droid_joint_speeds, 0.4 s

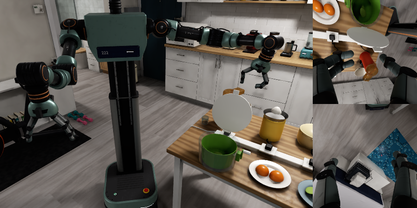R joints 57 0 58 0 -115 -90, 656 -237 413, 0 0 -100, 0 100 0, 126, tips 0 -75 146, 12 74 147, -12 74 147. L joints 13 78 61 78 -110 26, 337 685 426, -19 -19 -96, -57 -78 26, 58, tips 0 44 144, 12 -31 132, -12 -31 132. Torso joints 889. Camera 1324 54 858, -88 11 -46, 13 99 -1

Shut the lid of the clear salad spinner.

[0.00, 0.00, 0.00, 0.00, 0.00, 0.00, 0.00, 0.000, 0.000, 0.000, 0.000, 0.000, 0.000, 0.000, 0.000, 0.000, -0.04, -0.16, -0.41, -0.21, 0.07, -0.83, 0.73, 0.000, -0.031, -0.028, 0.000, 0.018, -0.001, 0.000, 0.018, -0.001, 0.000]
